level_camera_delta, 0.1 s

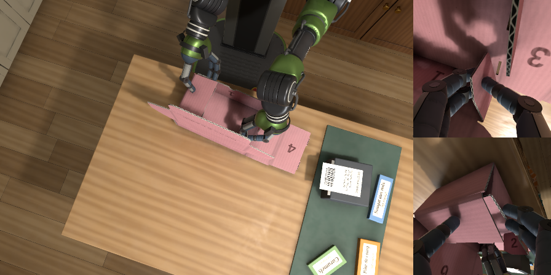R -15 837 335, 14 86 -48, 75 22 63, 59, tips 0 -39 145, 12 36 147, -12 39 147. L 122 877 175, -44 88 -18, 84 34 -41, 0, tips 0 7 145, 12 -11 148, -12 -6 146. Base. Camera 933, 0 98 19, 100 0 0

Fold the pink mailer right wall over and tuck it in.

R499503501501500500499t500502500i500500500m500499500 L499504499501500500500t500494498i500509496m500513494 B500500500
